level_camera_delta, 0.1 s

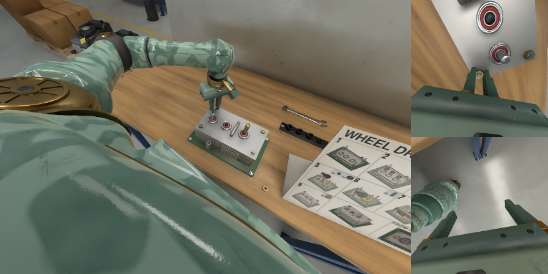R 445 410 -355, 1 100 0, 77 -1 -64, 110. L 38 435 395, 0 100 -1, -92 -1 -38, 16. Base. Head 40 60. Camera 540, 0 87 50, 100 0 0

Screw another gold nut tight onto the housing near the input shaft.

R500500501 L500500503500561499484 B500500500
